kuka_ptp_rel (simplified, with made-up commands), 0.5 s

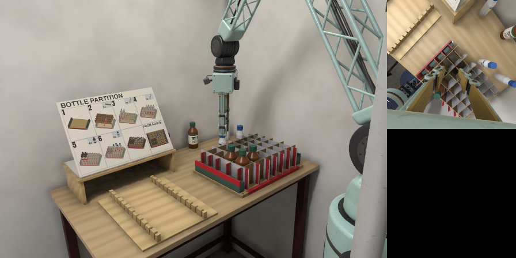R joints 8 28 115 0 36 -47, 694 -97 217, 2 0 -100, 62 -79 1, 48. Torso joints 147. Camera -199 757 620, 75 -58 -31, -62 -78 -4

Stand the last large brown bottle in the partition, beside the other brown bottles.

PTP_REL {A1 1.42, A2 5.82, A3 -13.66, A4 1.22, A5 4.46, A6 10.21}
